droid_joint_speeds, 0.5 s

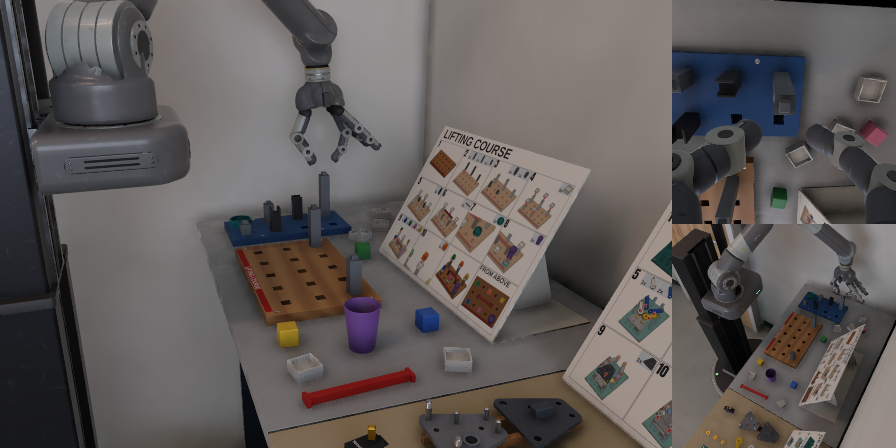R joints -65 48 -31 92 13 54 10, 515 408 973, 6 -1 -100, 100 -1 6, 36, tips 0 -31 175, 30 123 159, 0 28 178, -30 124 157. Torso joints 861. Base. Camera 91 -952 1282, 30 90 -32, 95 -32 -1

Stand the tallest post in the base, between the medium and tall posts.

[0.01, 0.05, 0.01, -0.07, 0.00, 0.02, 0.02, 0.77, 0.000, 0.000, 0.000, 0.000, 0.000, 0.000, 0.000, 0.000, 0.000, 0.000, 0.000, 0.000, 0.000, 0.000, 0.000, 0.000]
